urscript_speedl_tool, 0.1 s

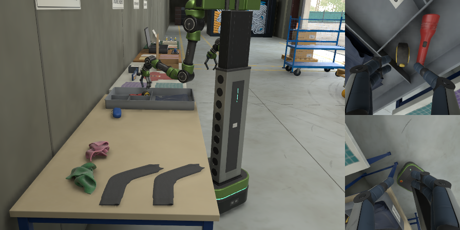R 359 509 2827, 0 100 0, 97 0 -24, 36, tips 0 -27 146, 12 26 147, -12 26 147. L -217 620 2549, 0 100 0, -69 0 73, 48, tips 0 33 145, 12 -32 147, -12 -32 147. Base. Camera 1556, 1 32 95, 100 -2 0

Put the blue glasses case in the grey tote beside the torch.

speedl(in_tool([0.000, 0.000, 0.000, 0.00, 0.00, 0.00]), a=5) # right
rq_move(181) # right
set_thumb([0.000, 0.000, 0.000]) # right
set_index([0.000, 0.000, 0.000]) # right
set_middle([0.000, 0.000, 0.000]) # right
speedl(in_tool([0.082, -0.019, -0.042, 0.00, 0.00, -0.18]), a=5) # left
rq_move(149) # left
set_thumb([0.000, 0.040, 0.001]) # left
set_index([0.000, -0.045, 0.000]) # left
set_middle([0.000, -0.050, 0.001]) # left
set_base([0.000, 0.000, 0.00])
